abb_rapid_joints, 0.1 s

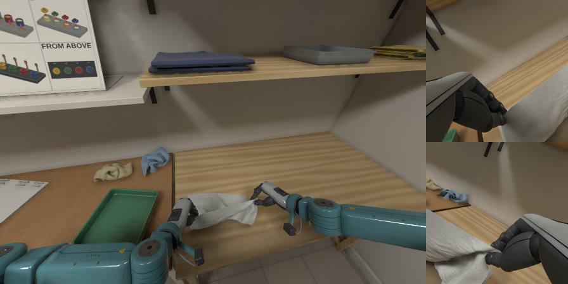R joints 17 77 -54 131 -12 -30 98, 398 -236 121, 25 37 -90, 95 10 30, 0, tips 17 42 125, 22 51 126, 7 46 124. L joints 57 30 -98 128 -10 -80 103, 390 -4 130, 26 -34 -90, -95 10 -31, 0, tips 12 -42 124, 21 -46 124, 4 -47 125. Torso joints 324. Base. Head -12 38. Camera 147 -18 632, 77 -16 -62, -21 -98 0
T_ROB_R: MoveAbsJ [16.9,76.9,-53.6,130.6,-11.5,-29.8,98.1], vmax, fine, tool0;
T_ROB_R: g_MoveTo 0.0;
T_ROB_R: Set_thumb [17.4,42.3,124.6];
T_ROB_R: Set_index [22.3,51.1,125.9];
T_ROB_R: Set_middle [7.1,45.7,124.2];
T_ROB_L: MoveAbsJ [57.5,29.7,-97.5,127.9,-10.0,-79.5,102.9], vmax, fine, tool0;
T_ROB_L: g_MoveTo 0.0;
T_ROB_L: Set_thumb [12.1,-41.5,124.0];
T_ROB_L: Set_index [21.1,-45.8,124.1];
T_ROB_L: Set_middle [4.0,-47.1,125.2];
Set_torso [323.8];
Set_base [0.0,0.0,0.0];
Set_head [-12.0,38.1];

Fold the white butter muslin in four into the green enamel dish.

T_ROB_R: MoveAbsJ [11.7,77.1,-52.6,131.1,-19.5,-30.5,102.9], vmax, fine, tool0;
T_ROB_R: g_MoveTo 0.6;
T_ROB_R: Set_thumb [18.6,72.2,109.7];
T_ROB_R: Set_index [18.2,28.5,114.7];
T_ROB_R: Set_middle [5.4,38.5,119.7];
T_ROB_L: MoveAbsJ [54.6,29.7,-99.8,127.7,-15.1,-79.7,104.7], vmax, fine, tool0;
T_ROB_L: Set_thumb [18.9,-71.0,109.5];
T_ROB_L: Set_index [18.5,-28.3,115.2];
T_ROB_L: Set_middle [5.1,-36.8,119.1];
Set_head [-12.1,38.1];
